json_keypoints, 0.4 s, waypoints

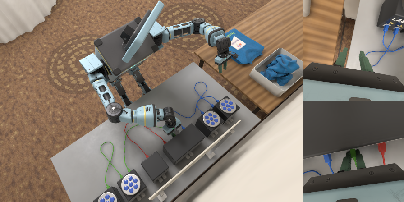R 678 -66 54, 36 0 -93, 0 -100 0, 15. L 548 486 162, 34 0 -94, 0 -100 0, 36. Base. Camera 916 -374 1233, -40 26 -88, 61 79 -4
{"right": {"points": [634.8, -65.5, 166.5, 677.7, -48.5, 54.4, 677.7, -83.4, 54.5]}, "left": {"points": [506.8, 486.1, 274.8, 547.8, 458.0, 162.1, 547.9, 513.8, 162.0]}, "base": [0.0, 0.0, 0.000]}

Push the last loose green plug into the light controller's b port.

{"right": {"points": [633.8, -65.2, 165.5, 677.1, -37.9, 53.5, 677.0, -93.7, 53.7]}, "left": {"points": [506.6, 486.0, 275.0, 547.6, 457.9, 162.2, 547.7, 513.8, 162.2]}, "base": [-0.1, 0.0, 0.000]}
